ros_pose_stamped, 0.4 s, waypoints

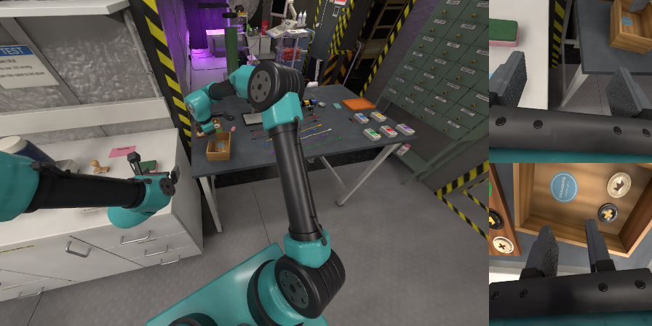R 682 -198 85, 2 -19 -98, -100 5 -3, 34. L 496 50 149, 84 -36 -39, -39 -92 0, 94. Camera 39 -37 604, 59 -32 -75, -47 -88 0
right_pose: {position: {x: 0.6818, y: -0.1980, z: 0.0846}, orientation: {x: 0.687, y: -0.721, z: 0.074, w: 0.058}}
right_gripper: {position: 0.0339}
left_pose: {position: {x: 0.4963, y: 0.0500, z: 0.1490}, orientation: {x: 0.818, y: -0.168, z: 0.539, w: 0.111}}
left_gripper: {position: 0.0940}

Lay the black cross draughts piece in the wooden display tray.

right_pose: {position: {x: 0.6240, y: -0.2003, z: 0.0809}, orientation: {x: 0.525, y: -0.842, z: 0.072, w: 0.103}}
left_pose: {position: {x: 0.4963, y: 0.0501, z: 0.1489}, orientation: {x: 0.818, y: -0.168, z: 0.539, w: 0.111}}
